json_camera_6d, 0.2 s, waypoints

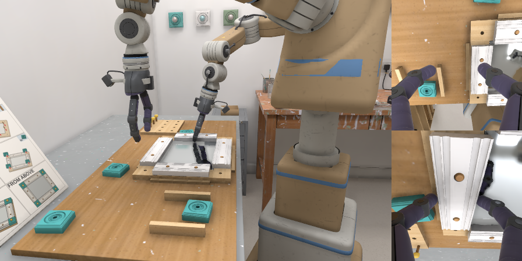R 3 15 1022, -27 90 33, -14 30 -94, 53, tips 0 -34 146, 0 35 147. L -131 1 678, 3 95 30, 15 -31 94, 57, tips 0 37 146, 0 -36 146. Base. Camera 374, -3 -95 -30
{"right": {"position": [0.003, 0.015, 1.022], "rotation": [0.954, 0.298, -0.046, -0.140, 0.304, -0.942], "gripper": 0.053, "thumb": [0.000, -0.034, 0.146], "index": [0.000, 0.035, 0.147]}, "left": {"position": [-0.131, 0.001, 0.678], "rotation": [-0.988, -0.018, 0.151, 0.149, -0.305, 0.940], "gripper": 0.057, "thumb": [0.000, 0.037, 0.146], "index": [0.000, -0.036, 0.146]}, "base": [0.000, 0.000, 0.000]}

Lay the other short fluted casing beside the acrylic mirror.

{"right": {"position": [0.003, 0.015, 1.022], "rotation": [0.954, 0.298, -0.046, -0.140, 0.305, -0.942], "gripper": 0.057, "thumb": [0.000, -0.036, 0.146], "index": [0.000, 0.037, 0.147]}, "left": {"position": [-0.131, 0.001, 0.678], "rotation": [-0.988, -0.018, 0.151, 0.150, -0.304, 0.941], "gripper": 0.057, "thumb": [0.000, 0.037, 0.146], "index": [0.000, -0.037, 0.146]}, "base": [0.000, 0.000, 0.000]}
